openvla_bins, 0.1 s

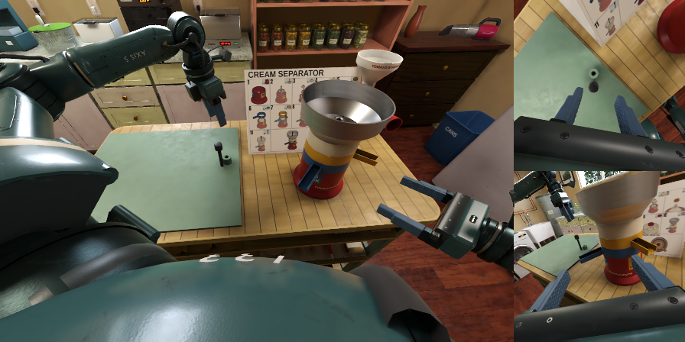R 291 51 400, -64 -44 63, 76 -49 44, 99. L -115 -157 556, 13 59 79, 59 59 -54, 52. Base. Head 31 48. Camera 528, 0 -67 -74

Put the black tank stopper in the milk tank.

128 128 128 128 128 128 230 125 138 139 128 127 128 121 128 128 128 128 128
